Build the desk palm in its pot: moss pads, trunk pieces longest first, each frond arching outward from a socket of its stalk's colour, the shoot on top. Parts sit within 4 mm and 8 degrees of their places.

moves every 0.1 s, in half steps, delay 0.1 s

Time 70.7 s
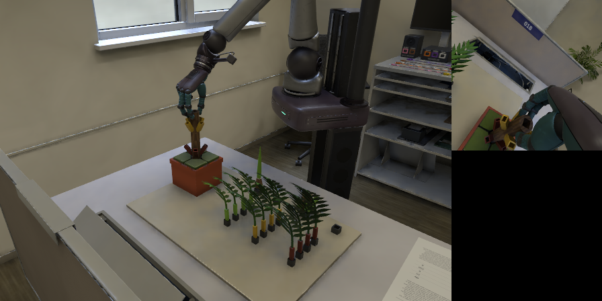C527 R472604514500600499431499428026t514524624i525564626m506565625r490543556l478542551e550491531

Ri499511499r500496504l500500503
Rt500497500i499506499r500499505l500499503
Rr500499503l501498506
R501490503r500501505
R501474503l500500503
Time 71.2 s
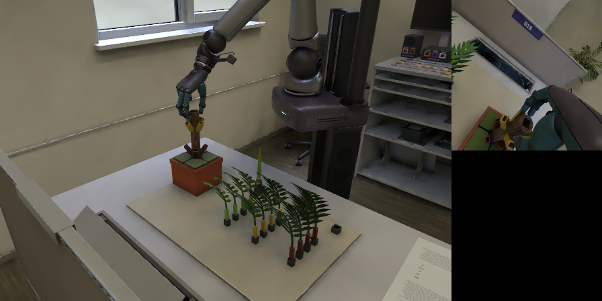C527 R472604514500600499431499428041t515519624i524575625m506575625r490541561l479539557e551491531

R504464499t500499500i500502500m500502500l500500502
R510468495499494502500r500500502
R523480482499484502500
R538492466499474502500r500499501l501500501
R561504448500460500500r500499501
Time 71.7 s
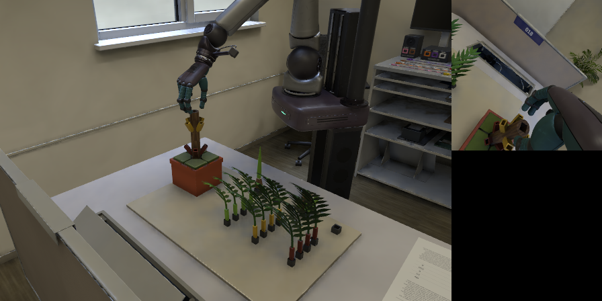C527 R475599511499600499436499423044t514518624i524577625m506577625r490541565l478539559e555489536

R583518432502448501500
R602532425504438499500
R617544422504434499500
R627554425505432497500
R632562429508432496500
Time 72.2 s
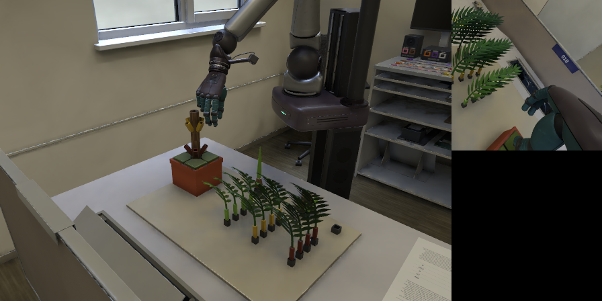C527 R496606495500600502475501403044t514518624i524577625m506577625r490540566l479539560e557489536

R635564434508432496500
R636566434508434496500
R636566436505434497500e500522435
R636566436503434497500
R635566438501434496500
